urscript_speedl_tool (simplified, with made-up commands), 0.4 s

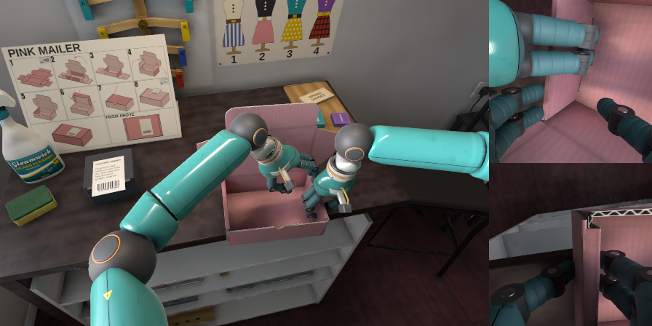R 199 631 399, -6 100 -2, -99 -7 -14, 3, tips 0 -2 143, 12 19 145, -12 18 145. L 141 574 443, 55 83 14, -80 56 -21, 50, tips 0 34 146, 12 -33 147, -12 -33 146. Base. Camera 662, 1 75 66, 100 -1 0

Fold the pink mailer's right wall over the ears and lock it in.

right: speedl(in_tool([0.000, 0.000, 0.001, 0.05, -0.01, 0.00]), a=5)
right: rq_move(255)
right: set_thumb([0.000, 0.000, 0.000])
right: set_index([0.000, 0.003, 0.000])
right: set_middle([0.000, 0.003, 0.000])
left: speedl(in_tool([0.003, -0.015, 0.021, 0.12, -0.01, -0.01]), a=5)
left: rq_move(155)
left: set_thumb([0.000, 0.000, 0.000])
left: set_index([0.000, 0.000, 0.000])
left: set_middle([0.000, 0.000, 0.000])
set_base([0.000, 0.000, 0.000])
